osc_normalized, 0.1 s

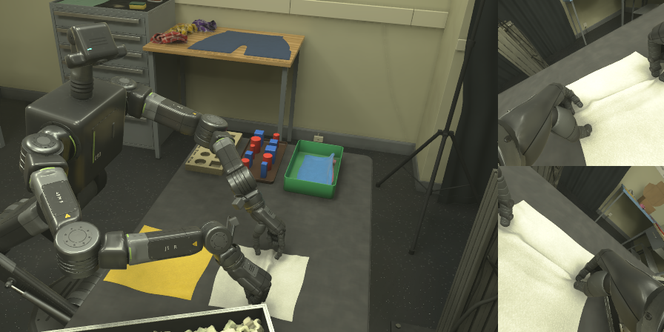R 654 -279 16, -1 1 -100, 100 -1 -1, 0, tips 14 39 125, 16 54 126, 6 45 63, -10 43 56, -22 42 51. L 650 -93 16, -2 -24 -97, -100 1 2, 25, tips 15 -19 124, 15 -74 126, 7 -44 74, -10 -41 66, -21 -39 59. Base. Camera 814 -1135 932, -19 84 -51, 97 24 4

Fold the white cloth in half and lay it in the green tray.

[0.000, 0.000, 0.000, 0.000, 0.000, 0.000, 0.99, 0.000, 0.000, 0.000, 0.000, 0.000, 0.000, 0.000, 0.000, 0.000, 0.000, 0.000, 0.000, 0.000, 0.000, 0.000, -0.001, 0.000, -0.006, 0.000, 0.000, 0.000, 0.49, 0.000, 0.000, 0.000, 0.000, 0.000, 0.000, 0.000, 0.000, 0.000, 0.000, 0.000, 0.000, 0.000, 0.000, 0.000, 0.000, 0.000, 0.000]
